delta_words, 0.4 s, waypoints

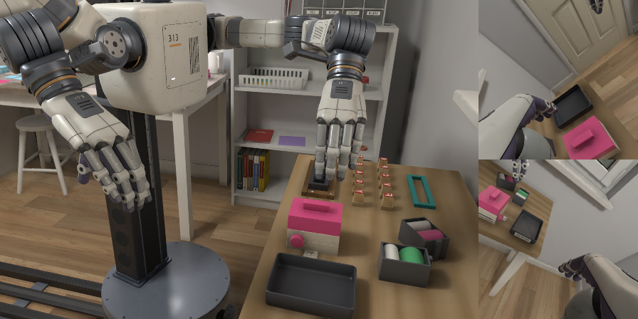R -182 260 499, 0 100 0, 87 0 -50, 96, tips 15 -12 123, 21 106 124, 4 106 125, -13 107 122, -28 104 102. L 153 274 631, -1 100 0, 27 0 96, 96, tips 15 12 123, 21 -106 124, 4 -106 125, -13 -107 122, -28 -104 102. Base. Camera 1218, 0 40 92, 100 0 0

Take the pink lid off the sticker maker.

R right 0 L left 10 down 50 near 10 close 9t500492501i500509502m500509500r500509500l500506503 B500500500
